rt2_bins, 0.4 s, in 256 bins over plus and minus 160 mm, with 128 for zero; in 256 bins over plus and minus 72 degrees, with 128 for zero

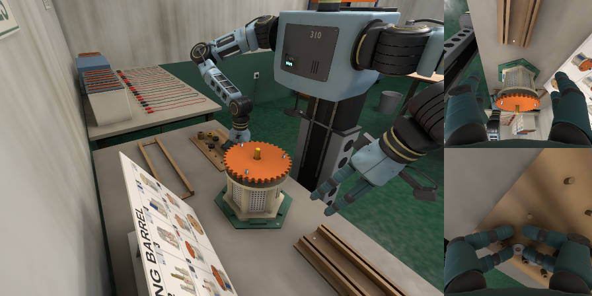R 257 -128 0, 1 0 -100, 71 -70 0, 11, tips 19 -14 109, 19 13 109, -19 14 109, -19 -14 109. L 318 331 215, 7 -42 -91, 98 17 0, 112, tips 19 66 131, 19 -66 131, -19 -66 131, -19 66 131. Base. Camera 704 511 538, -42 -73 -54, -86 50 -1

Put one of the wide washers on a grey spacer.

0 128 128 128 128 128 128 255 128 133 127 128 122 127 128 128 128 128 128 128 128 128 128 128 128 128 0 128 128 128 128 128 128 128 128 128 128 128 128 128 128 128
